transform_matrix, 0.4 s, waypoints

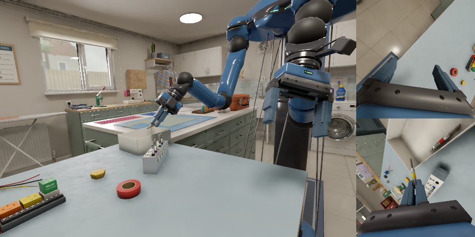R 654 40 127, 65 17 -74, -75 3 -66, 9. L 442 459 175, 42 27 -87, 87 -39 30, 94. Camera 775 722 256, -30 -94 -17, -95 31 -4
right matrix: 0.090 -0.753 0.652 0.654 -0.984 0.033 0.175 0.040 -0.153 -0.658 -0.738 0.127; gripper: 0.009
left matrix: 0.259 0.871 0.418 0.442 0.881 -0.390 0.268 0.459 0.397 0.299 -0.868 0.175; gripper: 0.094

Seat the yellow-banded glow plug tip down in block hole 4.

right matrix: -0.020 -0.602 0.798 0.663 -0.858 0.420 0.295 0.090 -0.513 -0.679 -0.525 0.149; gripper: 0.000
